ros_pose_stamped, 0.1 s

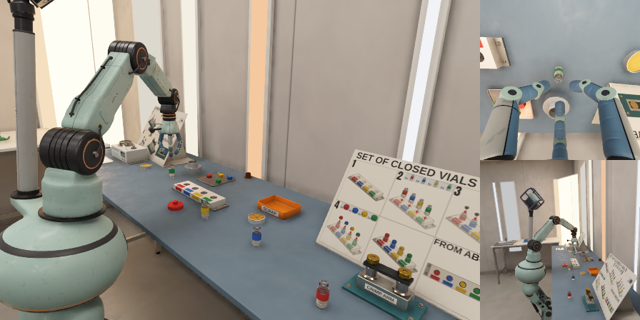R 499 287 118, 0 0 -100, 58 81 0, 36, tips 0 -27 147, 22 13 146, -22 13 146. Base. Camera -341 -869 491, 72 63 -28, 66 -75 2
pose: {position: {x: 0.4987, y: 0.2868, z: 0.1178}, orientation: {x: -0.306, y: -0.952, z: 0.000, w: 0.001}}
gripper: {position: 0.0362}
thumb: {thumb_x: 0.0000, thumb_y: -0.0266, thumb_z: 0.1468}
index: {index_x: 0.0224, index_y: 0.0128, index_z: 0.1464}
middle: {middle_x: -0.0225, middle_y: 0.0128, middle_z: 0.1464}
base: {forward: 0.0000, left: 0.0000, turn_left: 0.000}

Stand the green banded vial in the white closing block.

pose: {position: {x: 0.5007, y: 0.2838, z: 0.1068}, orientation: {x: -0.306, y: -0.952, z: 0.000, w: 0.001}}
gripper: {position: 0.0366}
thumb: {thumb_x: 0.0000, thumb_y: -0.0262, thumb_z: 0.1470}
index: {index_x: 0.0228, index_y: 0.0130, index_z: 0.1465}
middle: {middle_x: -0.0228, middle_y: 0.0130, middle_z: 0.1465}
